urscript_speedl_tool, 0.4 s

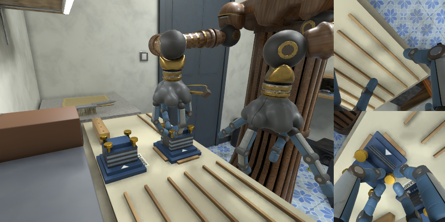R 24 263 613, 3 99 12, -89 8 -45, 31, tips 0 -25 178, 26 0 179, 0 25 178, -26 0 179. L 256 276 435, 0 100 0, 87 0 49, 88, tips 0 54 179, 146 0 158, 0 -54 179, -146 0 157. Camera 391, 1 31 95, 100 -2 0

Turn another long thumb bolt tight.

speedl(in_tool([0.002, 0.000, 0.007, 0.02, 0.01, 0.13]), a=5) # right
rq_move(247) # right
set_thumb([0.000, 0.022, -0.008]) # right
set_index([-0.032, 0.000, -0.014]) # right
set_middle([0.000, -0.030, -0.013]) # right
set_ring([0.029, -0.001, -0.011]) # right
speedl(in_tool([0.000, 0.000, 0.000, 0.00, 0.00, 0.00]), a=5) # left
rq_move(140) # left
set_thumb([0.000, 0.000, 0.000]) # left
set_index([0.000, 0.000, 0.000]) # left
set_middle([0.000, 0.000, 0.000]) # left
set_ring([0.000, 0.000, 0.000]) # left
